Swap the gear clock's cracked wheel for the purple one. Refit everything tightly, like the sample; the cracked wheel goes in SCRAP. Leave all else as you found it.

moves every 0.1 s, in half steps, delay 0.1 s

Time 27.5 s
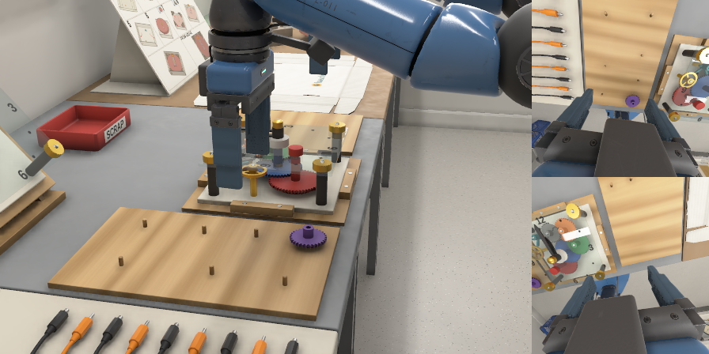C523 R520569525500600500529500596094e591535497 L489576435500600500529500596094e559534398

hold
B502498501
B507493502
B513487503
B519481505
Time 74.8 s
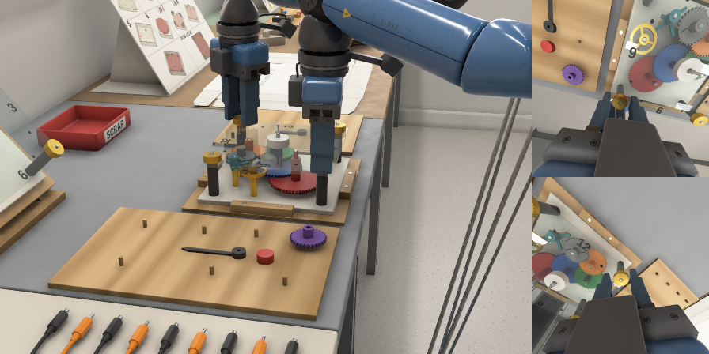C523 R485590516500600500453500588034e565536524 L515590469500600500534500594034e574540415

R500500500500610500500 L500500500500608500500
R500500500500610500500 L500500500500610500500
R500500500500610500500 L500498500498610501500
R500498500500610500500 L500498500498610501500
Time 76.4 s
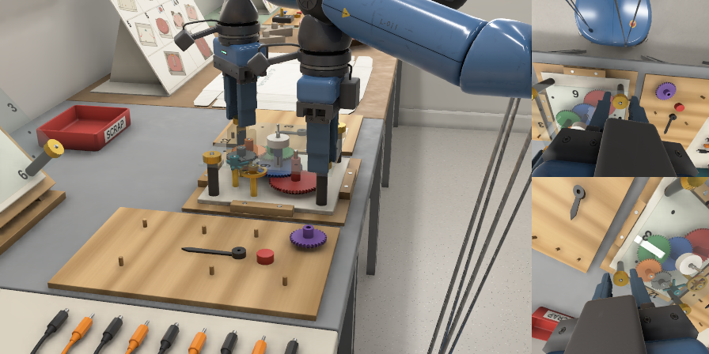C523 R485590517500600500535500406034e565536524 L515590469500600500455500411034e574540416

R500500500
R500500500500500500466 L500498500500500500466
hold
hold
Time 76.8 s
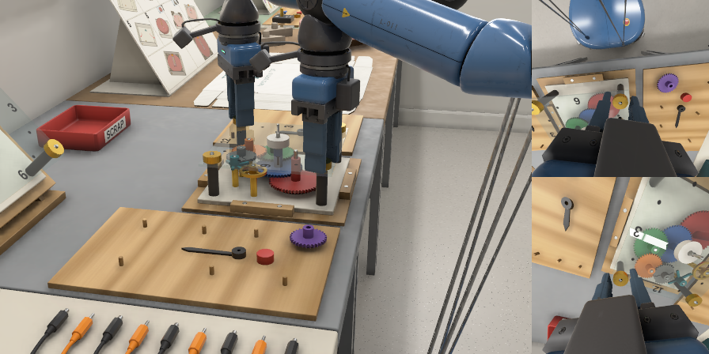C523 R485590516500600500531500405034e565536524 L515590469500600500451500413034e574540416

hold
hold
hold
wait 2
R500500500500452500500 L500500500500454500500
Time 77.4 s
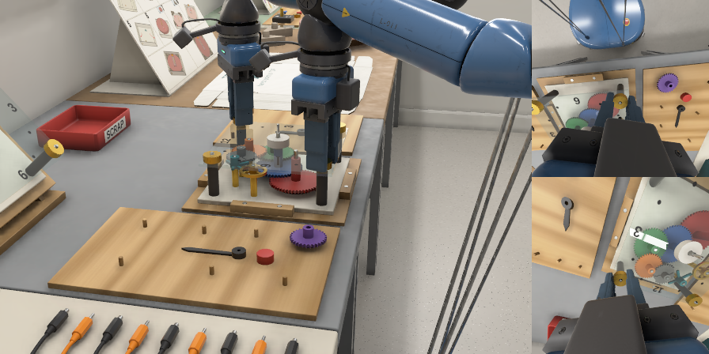C523 R485590516500600500531500405023e565536524 L515590469500600500451500413025e574540416

R500500500500406500500 L500500500500406500500
R500500500500392500500 L500500500500392500500
R500500500500392500500 L500500500500392500500
R500500500500390500500 L500500500500390500500
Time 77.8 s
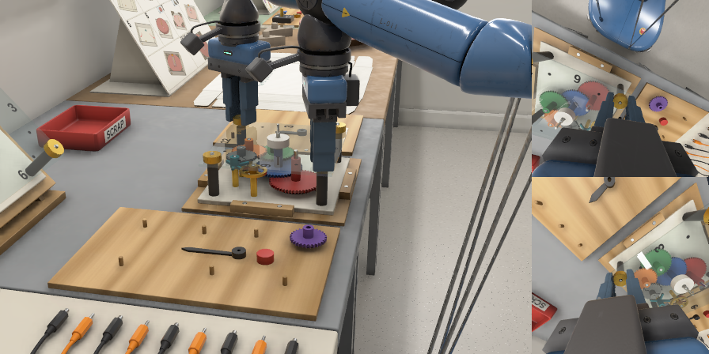C523 R485590517500600500588500452023e565536524 L515590468500600500524500403025e574540416

R500500500500390500500 L500500500500390500500
R502500499500390500500 L500500500500390500500
R502500499500390500500 L501500502500390500500
R502500499500390500500 L501500502500390500500
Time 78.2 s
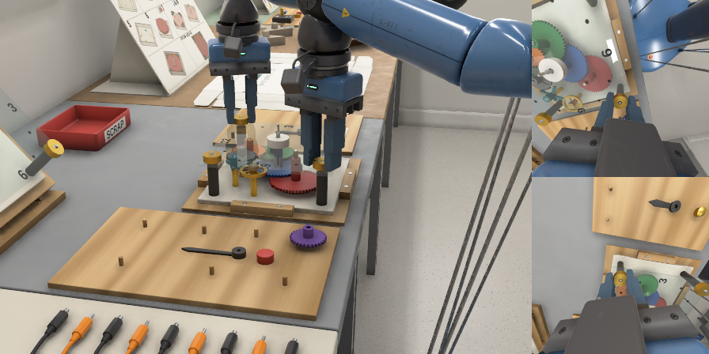C523 R485590517500600500594500533023e565536524 L515590468500600500588500453025e574540416

R502500499500390500500 L501500502500390500500
R502500499500390500500 L500500500500390500500
R502500499500390500500 L500500500500390500500
R502500499500390500500 L500500500500390500500
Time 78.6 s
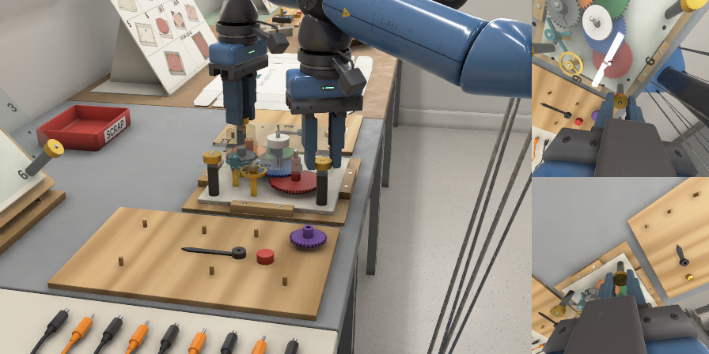C523 R485590517500600500539500592023e565536524 L515590468500600500594500534025e574540415

R502500499500390500500 L500500500500390500500
R502500499500390500500 L500500500500390500500
R502500499500390500500 L500500500500390500500
R502500499502390499500 L500500500500390500500
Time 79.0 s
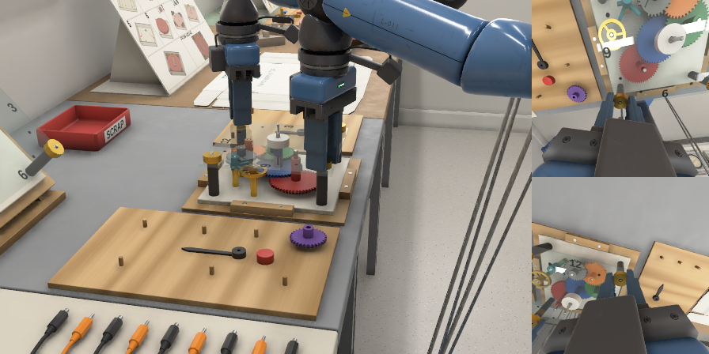C523 R485590516500600500458500591023e565536524 L515590468500600500538500592025e574540415

R503500501502390499500 L500500500500390500500
R503500501500390500500 L500500500500390500500
R503500501500390500500 L500500500500390500500
R500500500500390500500 L500500500500390500500
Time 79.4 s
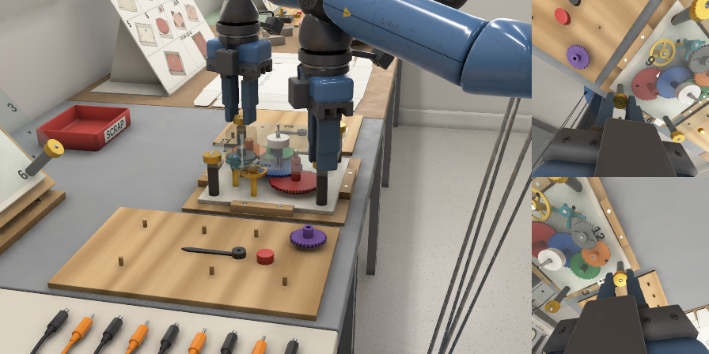C523 R485590516500600500408500539023e565536524 L515590469500600500467500594025e574540415

R500500500500390500500 L500500500500390500500
R500500500500390500500 L500500500500390500500
R500500500500392500500 L500500500500390500500
R500500500500390500500 L500500500500390500500
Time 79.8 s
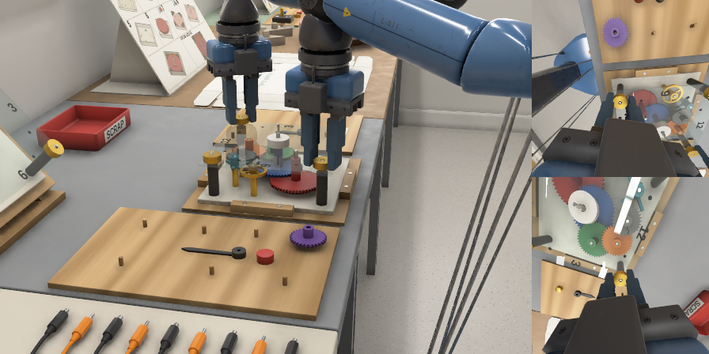C523 R485590516500600500414500449023e565536524 L515590469500600500404500529025e574540416

R500500500500390500500 L500500500500392500500
R500500500500390500500 L500500500500390500500
R500500500500398500511 L500500500500398500510
R500500500500436500500 L500500500500436500500
